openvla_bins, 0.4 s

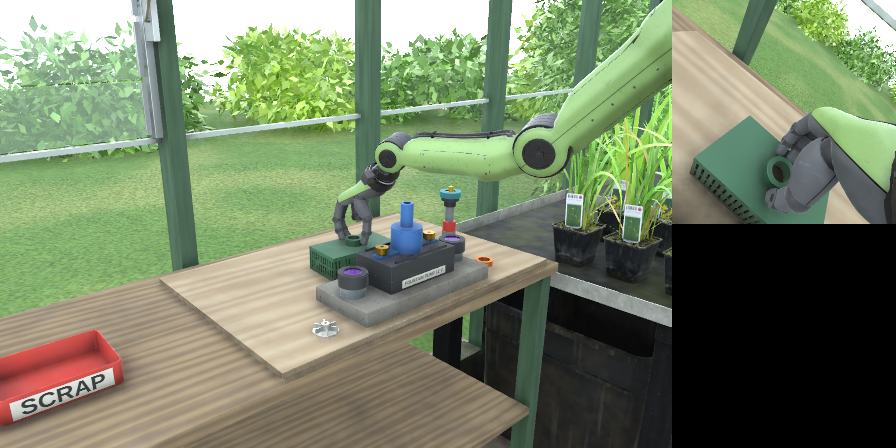R 40 26 1230, 2 95 30, -69 -20 69, 43, tips 15 18 124, 24 76 126, 6 76 125, -10 41 63. Base. Camera 486, -2 -95 -31

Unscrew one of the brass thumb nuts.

128 120 126 128 130 128 115 128 128 128 128 128 128 128 128 128 128 128 129 128 128 128
